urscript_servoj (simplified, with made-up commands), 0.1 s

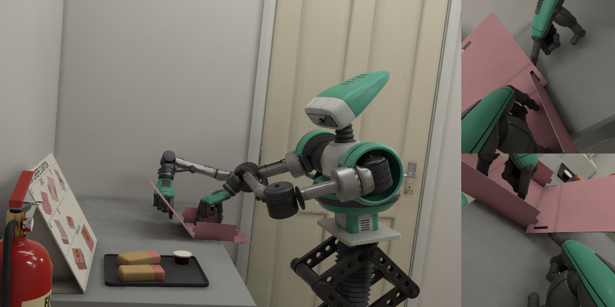R joints 66 28 -20 50 67 -98 -82, 615 -289 9, 0 -5 -100, 10 99 -5, 61, tips 16 17 107, 27 144 97, 6 43 75, -10 41 66, -22 39 60. L joints 78 -4 -85 87 27 -94 87, 480 -170 18, 6 -1 -100, -100 -2 -6, 47, tips 15 -4 126, 16 -89 128, 6 -44 64, -10 -41 58, -21 -41 52. Torso joints 198. Base. Camera 871 1698 498, -23 -97 -11, -97 22 10
right: servoj([1.1525, 0.4830, -0.3520, 0.8784, 1.1751, -1.7178, -1.4282])
right: rq_move(92)
right: set_thumb([0.016, 0.017, 0.107])
right: set_index([0.027, 0.144, 0.097])
right: set_middle([0.006, 0.043, 0.075])
right: set_ring([-0.010, 0.041, 0.066])
right: set_little([-0.022, 0.039, 0.060])
left: servoj([1.3699, -0.0675, -1.4750, 1.5234, 0.4781, -1.6351, 1.5144])
left: rq_move(130)
left: set_thumb([0.015, -0.004, 0.126])
left: set_index([0.016, -0.089, 0.128])
left: set_middle([0.006, -0.044, 0.064])
left: set_ring([-0.010, -0.041, 0.058])
left: set_little([-0.021, -0.041, 0.052])
set_torso([0.198])
set_base([0.000, 0.000, 0.0000])

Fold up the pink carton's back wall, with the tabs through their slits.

right: servoj([1.1059, 0.5134, -0.3294, 0.9840, 1.1976, -1.7510, -1.3772])
right: rq_move(88)
right: set_thumb([0.017, 0.017, 0.107])
right: set_index([0.028, 0.148, 0.092])
right: set_little([-0.021, 0.039, 0.060])
left: servoj([1.3775, -0.0652, -1.4717, 1.4969, 0.5406, -1.6166, 1.5007])
left: rq_move(104)
left: set_thumb([0.015, 0.003, 0.125])
left: set_index([0.015, -0.096, 0.127])
left: set_middle([0.006, -0.044, 0.067])
left: set_ring([-0.010, -0.042, 0.060])
left: set_little([-0.021, -0.041, 0.054])
